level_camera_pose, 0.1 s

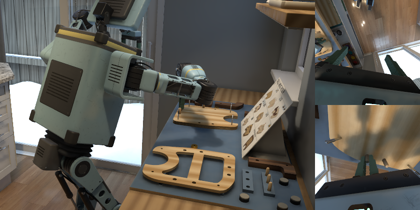R 164 583 1681, 0 100 1, 28 1 -96, 11. L -134 325 1822, 0 100 0, -73 0 68, 110. Base. Camera 638, 2 33 94, 100 -5 0
R541646670500600501528501404011 L467581706500600500427500568110 B500500500

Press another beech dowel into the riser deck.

R541649670499600500528500404000
